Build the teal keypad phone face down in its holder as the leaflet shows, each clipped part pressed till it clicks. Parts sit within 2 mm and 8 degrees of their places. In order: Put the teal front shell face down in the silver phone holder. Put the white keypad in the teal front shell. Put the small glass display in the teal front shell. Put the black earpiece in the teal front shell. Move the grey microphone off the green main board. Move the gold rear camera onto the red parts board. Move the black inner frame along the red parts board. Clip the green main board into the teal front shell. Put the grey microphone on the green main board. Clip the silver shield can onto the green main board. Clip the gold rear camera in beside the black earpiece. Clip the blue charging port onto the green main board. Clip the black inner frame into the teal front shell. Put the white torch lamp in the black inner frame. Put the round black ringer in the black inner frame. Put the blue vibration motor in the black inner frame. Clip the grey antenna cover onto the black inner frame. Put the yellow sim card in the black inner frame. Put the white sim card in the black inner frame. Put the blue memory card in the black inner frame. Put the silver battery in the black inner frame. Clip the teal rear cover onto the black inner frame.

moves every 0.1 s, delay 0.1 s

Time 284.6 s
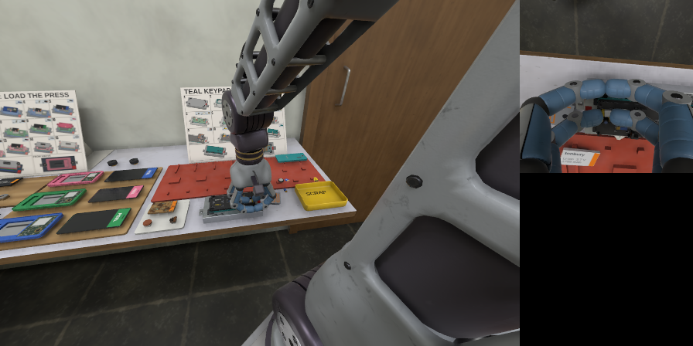C534 R499585337501600503404502472000t518492630i518506630m482511631r482488631e535474263 E459534

R500496500
R500493500
R500491500
R500493500
hold
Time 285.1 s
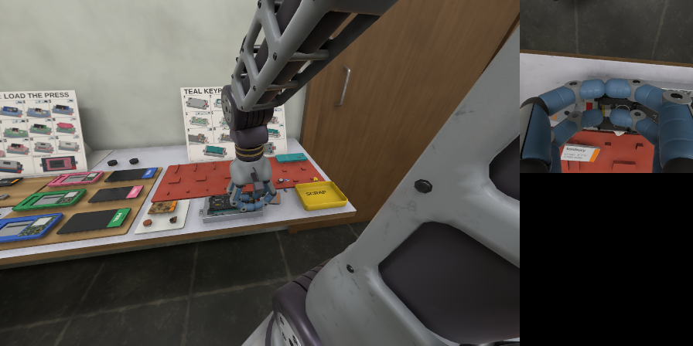C534 R499582337501600503404502472000t518492630i518506630m482511631r482488631e536474261 E459534

hold
R499500501491503499500
R499499502482506498500
R499500504476507497500
R499500503476507498500
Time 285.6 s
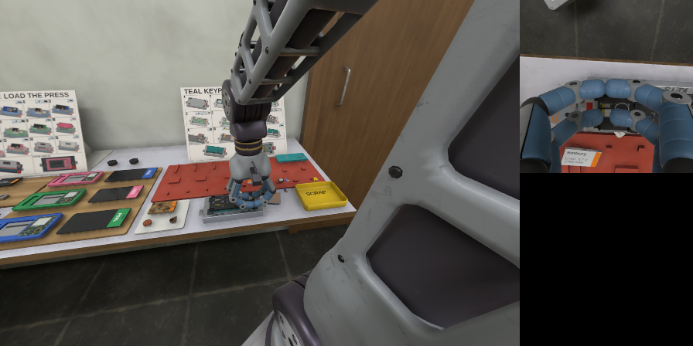C534 R499581336502600491403500476000t518492630i518506630m482511631r482488631e532473268 E459534

R499501502483505499500
R499500501
hold
hold
hold
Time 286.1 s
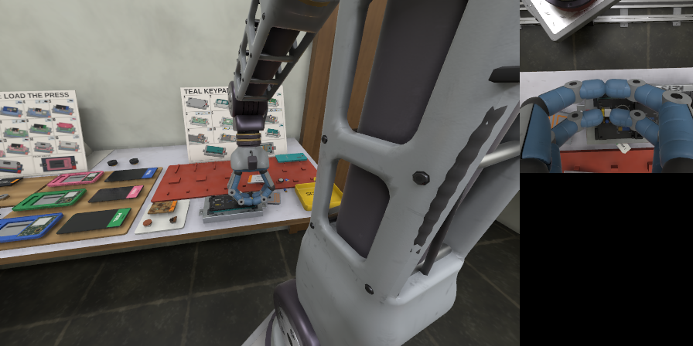C534 R499581337503595468401497483000t518492630i518506630m482511631r482488631e526473282 E459534

R500500500501500500500
R500502499505500500500
R500504498509500500500
R501505498511500501500
R501505499510500501500
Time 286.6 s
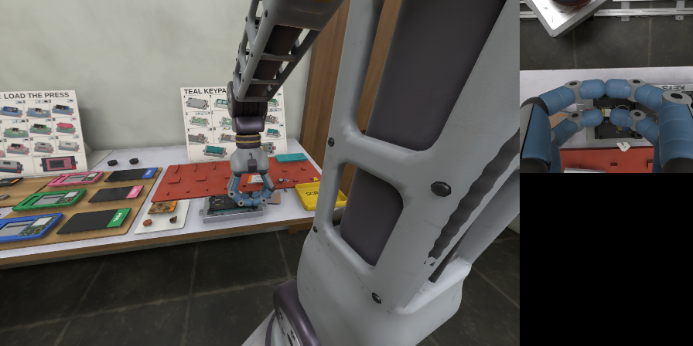C534 R498582337503596474402498483000t518492630i518506630m482511631r482488631e528473278 E459534

R500505499507500501500
R500504499
R500503500
hold
hold
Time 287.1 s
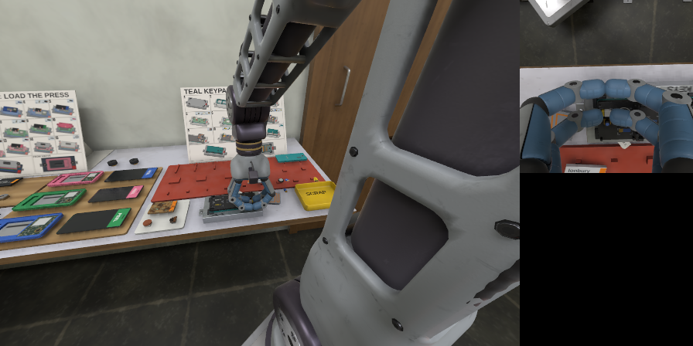C534 R499584336502599484402499483000t518492630i518506630m482511631r482488631e530473273 E459534

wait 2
R500500500
hold
Rt500499500i500501500m500497498r500503498
Rt500496500i500505500m500501499r500500499
Rt500494501i500507501m500503500r500498500
Ri500506501m500503500
Ri500504501r500498500
Rt500499500
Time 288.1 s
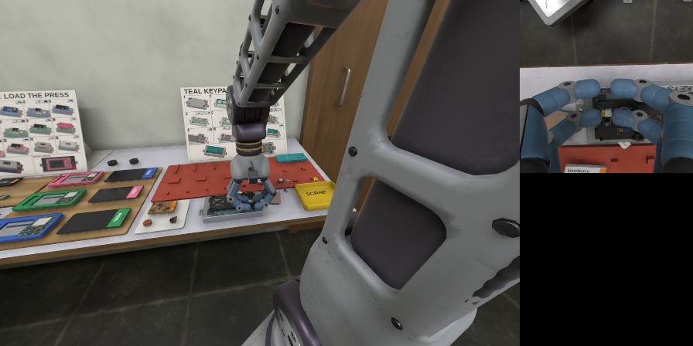C534 R499584336502599484402499483010t518487631i518512631m482513631r482487631e530473273 E459534

Ri500501500
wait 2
R503495503t500497500i500503500m500503500r500497500
R507491509t500496500i500504500m500504500r500496500
R516491521
R526496534
R535499546
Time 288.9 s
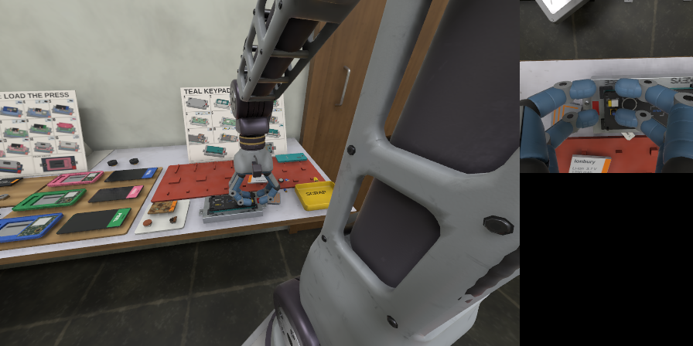C534 R502581340501599484401499483018t518483631i518517631m482517631r482483631e529473274 E459534

R540501552
R538504551500499499500
R533507544
R523511530
R513513516500500499500
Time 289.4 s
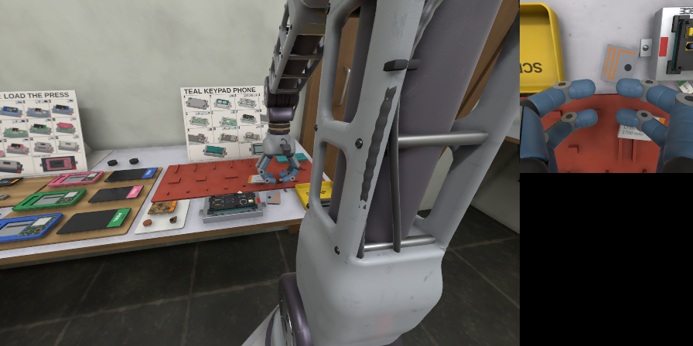C534 R519582364502598483402498482019t518482631i518518631m482518631r482482631e527474293 E459534

R504510506
hold
hold
R500501500
R500503500
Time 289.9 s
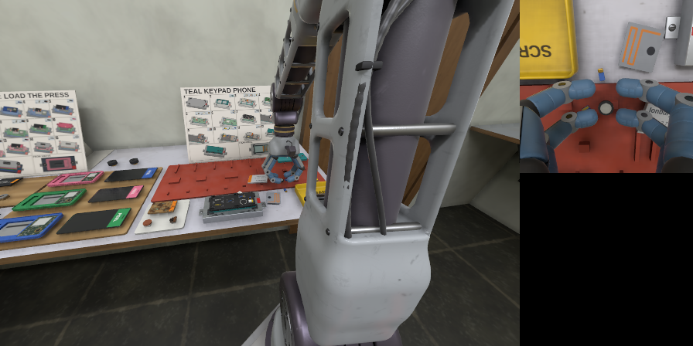C534 R523586368502598483402499482019t518482631i518518631m482518631r482482631e527476299 E459534

R500505500
R500506500
R500506500
R500506500
R500504499
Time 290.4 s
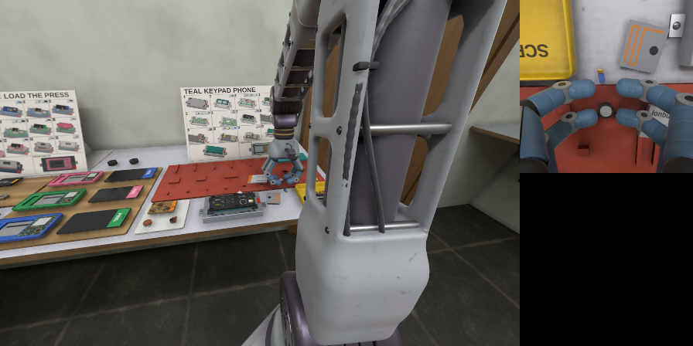C534 R523588368502598483402499482019t518482631i518518631m482518631r482482631e527476300 E459534

hold
hold
Rt500503500i500499500m500499500r500501500
Rt500505500i500495500m500495500r500505500
Rt500503499i500497499m500497499r500503499
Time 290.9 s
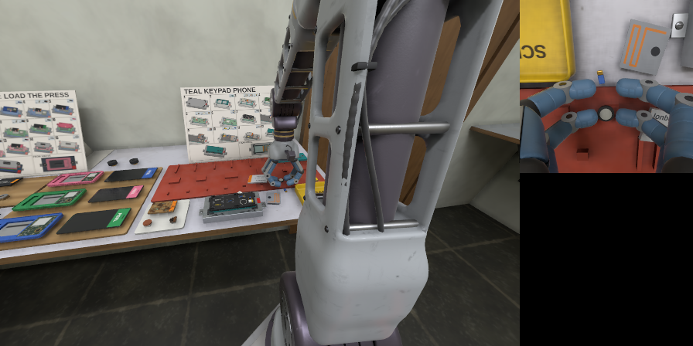C534 R523589368502598483402499482017t518484631i518517631m482517631r482483631e527476300 E459534

Rt500500499i500499500m500499500r500501500
Rt500499500i500499500m500499500r500501500
Rt500501500i500497499m500496499r500504499
Rt500504499i500493497m500493497r500507497
Rt500505497i500492496m500491495r500509495
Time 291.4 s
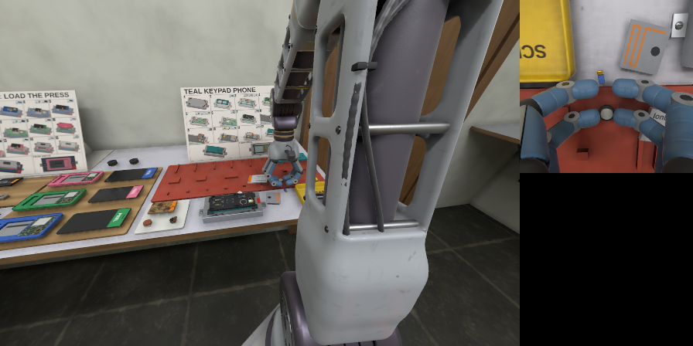C534 R523589368502598483402499482011t518486630i518513630m482515631r482485631e527476300 E459534

hold
Rt500498502i500504503m500498500r500502500
hold
Rm500497500r500503500
Rm500497499
